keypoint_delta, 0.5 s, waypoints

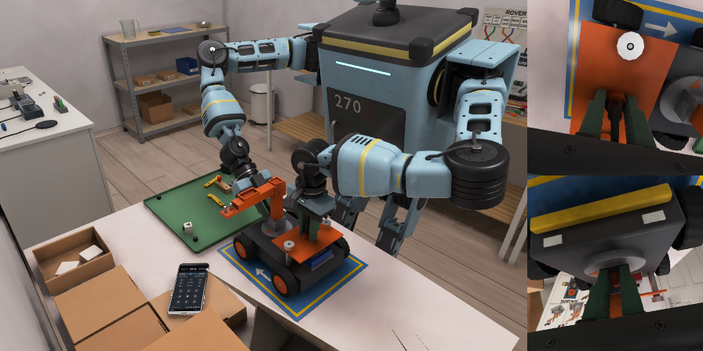R 6 620 822, 47 67 -58, 77 0 63, 13. L 99 588 707, 0 100 0, -63 0 77, 23. Base. Camera 1517, -1 51 86, 100 2 0

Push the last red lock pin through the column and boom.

R500500501491500493508500507 L500500500515499483486500518 B500500500
